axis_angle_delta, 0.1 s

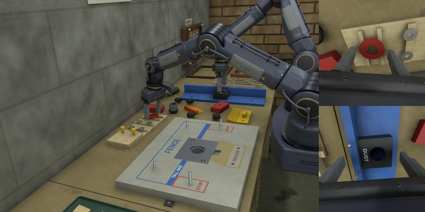R 438 -300 71, 0 0 -100, -2 100 0, 110. L 668 42 32, 16 -5 -99, 30 95 0, 64. Base. Camera 141 1087 503, 40 -85 -35, -91 -40 -6

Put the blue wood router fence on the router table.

right position: 0.0 0.1 -1.7; rotation: -0.70 -0.63 0.33 0.2
left position: 0.0 0.0 -0.2; rotation: 0.60 0.80 -0.01 0.1; gripper: 2.4
base: 0.0 0.0 0.0
